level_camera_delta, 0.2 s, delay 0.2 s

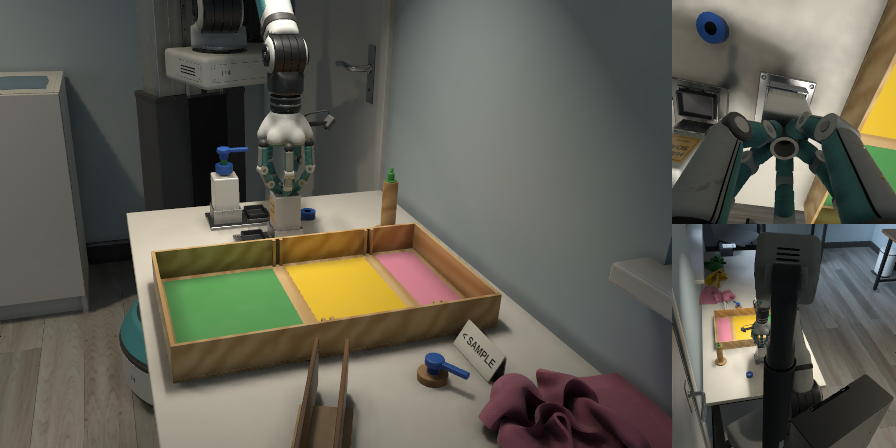R -87 420 1195, 0 100 -1, -39 0 -92, 18, tips 0 -17 146, 17 -6 146, 10 15 147, -10 14 146, -17 -5 146. Base. Camera 543, 1 39 92, 100 -3 0

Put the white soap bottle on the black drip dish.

R500498501500500500503t500498500i501500500m501502500r499502500l499500500 B500500500
